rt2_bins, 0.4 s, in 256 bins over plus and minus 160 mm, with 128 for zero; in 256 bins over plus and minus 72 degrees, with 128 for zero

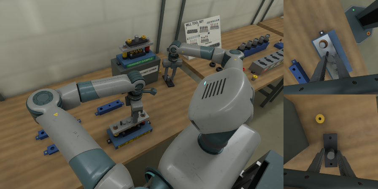R 576 -534 31, 0 1 -100, -60 -80 0, 42. L 425 -59 122, 0 0 -100, -87 49 0, 29. Base. Camera 29 303 862, 48 -49 -72, -68 -73 5

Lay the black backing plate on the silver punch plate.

0 128 128 127 128 128 128 255 128 128 128 128 128 128 197 128 128 128
